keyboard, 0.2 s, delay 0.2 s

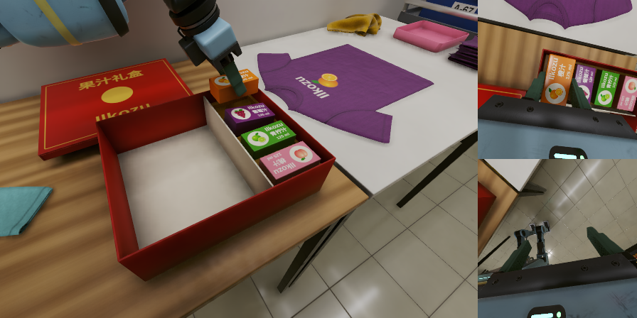R 365 97 92, 0 100 0, 100 0 -5, 110. L -12 219 393, 37 91 20, 47 0 -88, 46. Base. Head 3 49. Camera 338, 0 75 66, 100 0 0

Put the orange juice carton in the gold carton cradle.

L> x3
